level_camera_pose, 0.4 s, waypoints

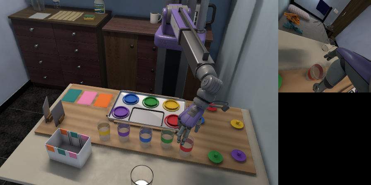R 223 689 625, 0 100 0, -76 0 -65, 87, tips 15 -4 122, 24 98 121, 6 98 123, -9 31 78, -18 32 70. Base. Camera 1662, 1 60 80, 100 -2 0
R556672406500600500424500435087t500500500i500500500m500500500r500500500l500500500 B500500500

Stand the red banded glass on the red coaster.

R556677406500600500424500435060t500515500i500486502m500484500r500500499
